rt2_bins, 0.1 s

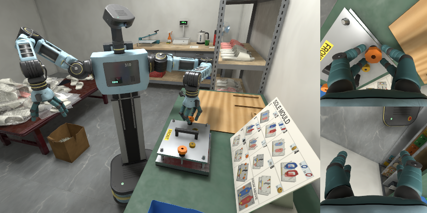R 302 -360 197, 0 0 -100, 0 100 0, 112, tips 19 -66 131, 19 66 131, -19 66 131, -19 -66 131. L 400 310 112, -1 0 -100, -31 95 1, 31, tips 18 23 131, 19 -24 131, -19 -23 131, -19 24 131. Base. Camera 1104 -10 603, -86 20 -48, 24 97 -3

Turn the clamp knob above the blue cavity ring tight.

0 128 128 128 128 128 128 0 128 128 128 128 128 128 128 128 128 128 128 128 128 128 128 128 128 128 184 128 128 128 128 128 128 128 128 128 128 128 128 128 128 128
